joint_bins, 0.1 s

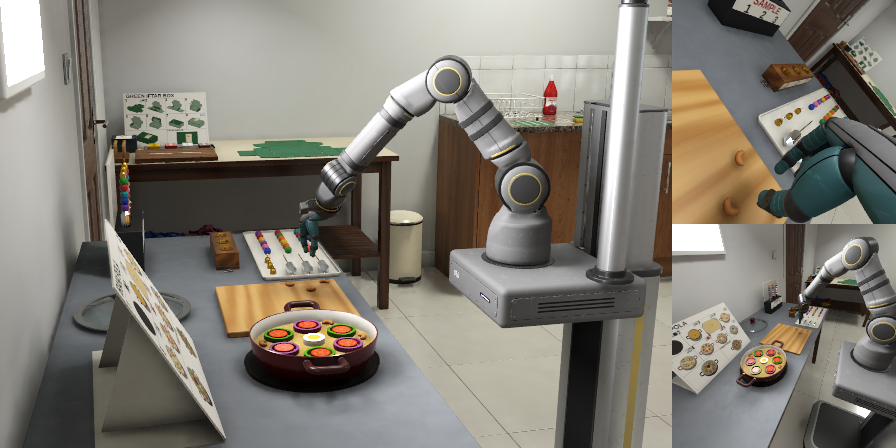R joints 19 29 -6 111 -62 28 105, 457 -256 915, 4 0 -100, 26 -96 1, 11, tips 13 23 105, 13 56 106, 5 37 62. Torso joints 582. Base. Camera 782 1509 1424, -21 -95 -24, -98 21 0

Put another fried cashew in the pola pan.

129 128 130 128 128 132 130 36 128 128 128 128 128 128 128 128 128 128 128 128 128
